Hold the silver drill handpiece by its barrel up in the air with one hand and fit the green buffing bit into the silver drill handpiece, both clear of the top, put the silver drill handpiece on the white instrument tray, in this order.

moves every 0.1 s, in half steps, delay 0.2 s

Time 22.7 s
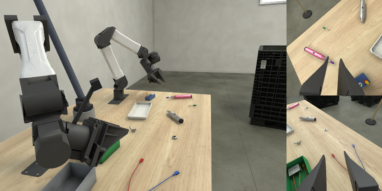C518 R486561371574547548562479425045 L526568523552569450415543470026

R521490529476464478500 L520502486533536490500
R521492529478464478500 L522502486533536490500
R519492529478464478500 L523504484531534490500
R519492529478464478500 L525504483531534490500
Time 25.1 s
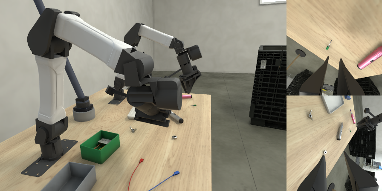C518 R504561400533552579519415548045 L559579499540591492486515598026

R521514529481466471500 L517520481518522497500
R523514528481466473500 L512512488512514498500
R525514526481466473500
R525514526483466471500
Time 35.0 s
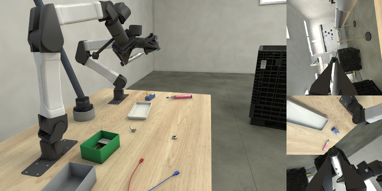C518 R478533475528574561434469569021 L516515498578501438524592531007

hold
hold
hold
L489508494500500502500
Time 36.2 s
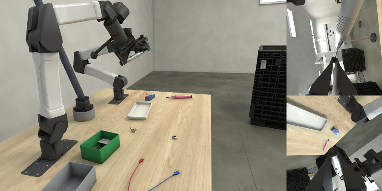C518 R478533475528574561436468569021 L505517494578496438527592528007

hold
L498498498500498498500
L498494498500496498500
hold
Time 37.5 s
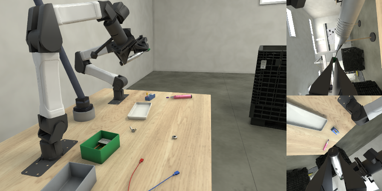C518 R478533475528574561436468569021 L505517493579496439526593528007

L493498497
L491498497
hold
hold
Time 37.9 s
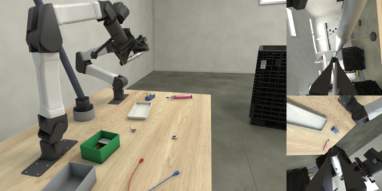C518 R478533475528574561436468570021 L504517493579496439526593527007

hold
R510480510509502492500 L489502494500504500500
R519472517512502490500 L482508489502508502500
R531458525517504483500 L470518481503516504500
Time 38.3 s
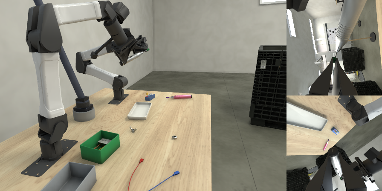C518 R478533475529574561436468570021 L504517493579496438526593527007

R546442532524506473500 L456532471506524509500
R565420543532508464500 L442544462508534513500
R583400556541512454500 L429558454511544518500
R599380564549514446500 L420570449514550524500
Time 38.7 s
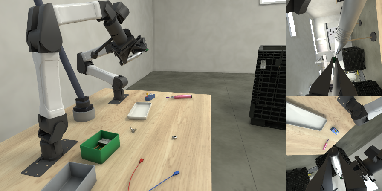C518 R479532476530573561436468570021 L502517492578495438527593527007

R618358570556518437500 L407582444519558527500
R631334576565520430500 L396592439522568531500
R640316579570522425500 L392598440522572535500
R642312578569522423500 L390598441522574535500
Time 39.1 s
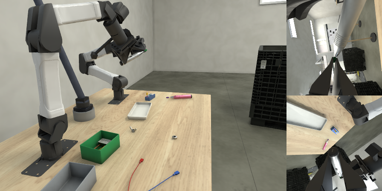C518 R479532476530573561437467570021 L500518491577495437527593526007

R640316577568520425500 L392596442522572535500
R625338571561518432500 L407586446519562529500
R607366564551514442500 L424572451516552523500
R589390555543510454500 L442558460513542518500
R569414545532508464500 L458546469511532514500
R546442530524504475500 L471534477508522509500
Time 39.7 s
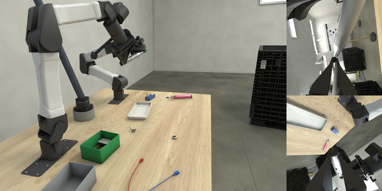C518 R479533476530573561437467570021 L500518491578496437527593527007

R526468518514502485500 L485522486505510505500
R505488503504498497500 L498506498500500502500
R486502490497496505500 L508492511497492496500
R483506487495498507500 L510490512497490496500
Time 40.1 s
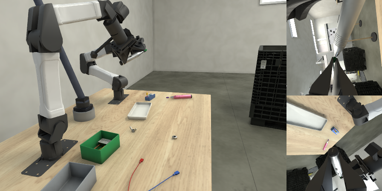C518 R478532475529574561436468570021 L500517491578495438527592527007

R484506489496498509500
hold
hold
R496500499500500502500 L501500504500498500500
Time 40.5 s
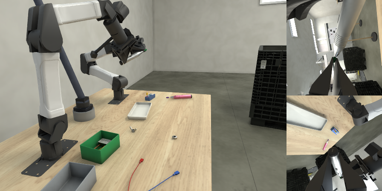C518 R478532475528574561436468569021 L501517491579494440527592527007

R505494507504502497500 L496506499502504502524
R508492509505502495500 L495508497
hold
hold
hold
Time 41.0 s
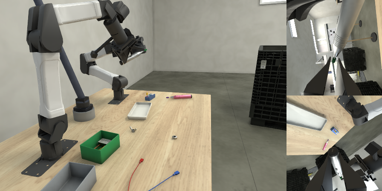C518 R478532476529574561436468569021 L500517491579495438527592527031

hold
R504506501499494496500 L510496512500502500500
R508522497493488495500 L523482526
R509542492486478492500 L546454539500508500500
R514558489482472491500 L557428534500518500500
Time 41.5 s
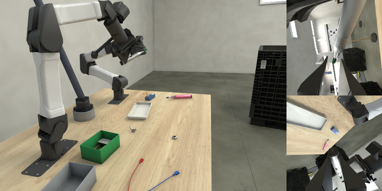C518 R478533475528574561435468569021 L500517491578495437528592527031

R518572487478468492500 L568420514500526500500
R524576488478466492500 L572428491500528500500
R524576488478464492500 L562450481500522500500
R524574488478464492500 L550468483500512502500
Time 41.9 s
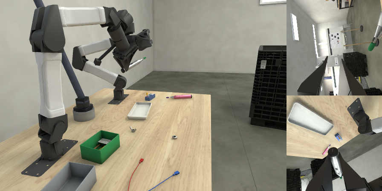C518 R480543473522580555425478562021 L509508496572495431530592524031

R524574486478462492500 L530484488500506502500
R526572485481462493500 L517494495
R529574483481462493500
R533576480481462493500
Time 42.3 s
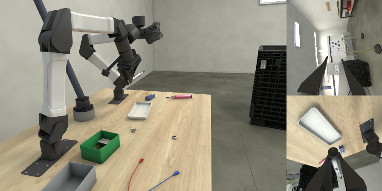C518 R483556469515588546412490547021 L517501493564496423532592521031

R531576480481464495500
R527572481481466497500
R522558484486472499500
R518542489491480497500
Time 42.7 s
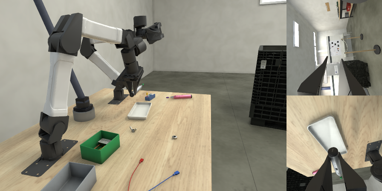C518 R488570465508593536404498527021 L518502493564496423531593521031

R513524494
L500494498
hold
R504502501
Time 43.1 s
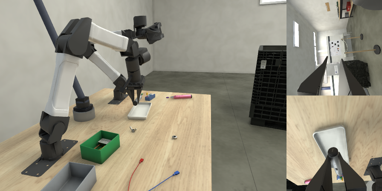C518 R490578463504595530401499514021 L518502494564496423531593521031

hold
R504504501
R507520503502498500500
R507540503502496502500
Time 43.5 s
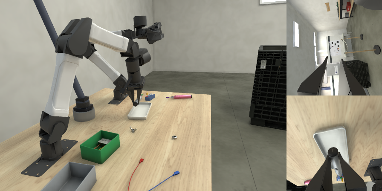C518 R490579463503595530401499513021 L518502493564496423531593521031

R507554505502494502500
R509556504504494501500
R509552504
R507544503
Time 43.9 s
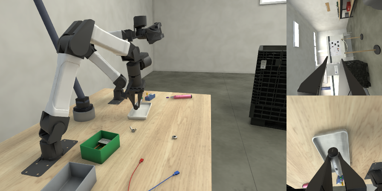C518 R491584463502595530401498512021 L518502493564496423531593521031

R503534504
R501522504
R502512502
R504512501502500500521
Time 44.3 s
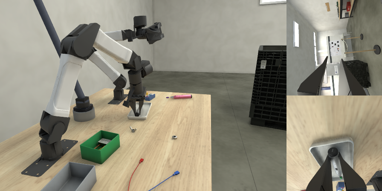C518 R491593463501595531401498510021 L518502493564496423531593521031

hold
hold
R500510502
hold
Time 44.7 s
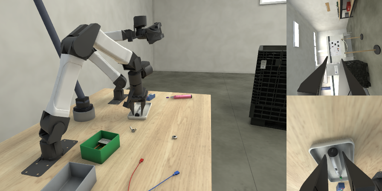C518 R491593463501595531401498510042 L518502493564496423531593521031

hold
hold
R500490500
R500470498
R501440494
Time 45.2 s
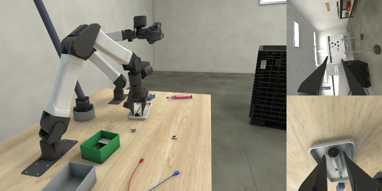C518 R492593463502595532401498510042 L518502493564496423531593521031

R503412491
R506392489
R506388487
R501392484
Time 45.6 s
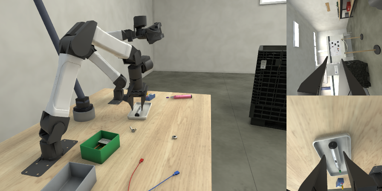C518 R491584461501595531401497510042 L518502493564496423531593521031

R497402482
R495424483
R496446487
hold
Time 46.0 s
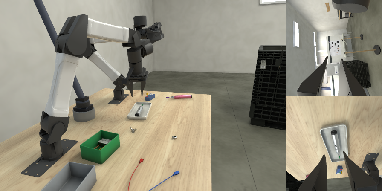C518 R492566459501595532401498510042 L518502493564496423531593521031

R499482496
hold
hold
hold
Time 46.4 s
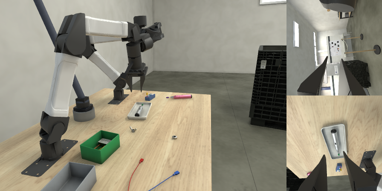C518 R491562457501595531401498510042 L518502493564496423531593521031

hold
hold
hold
hold
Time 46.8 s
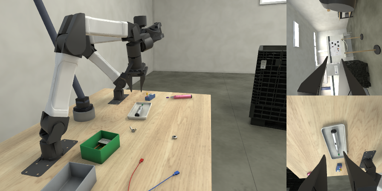C518 R491562457501595531401497510042 L518502493564496423531593521031

hold
hold
hold
hold
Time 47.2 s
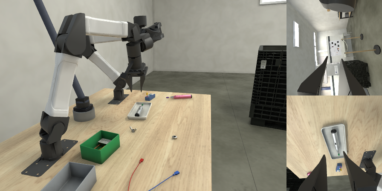C518 R491562457501595531401497510042 L518502493564496423531593521031

done
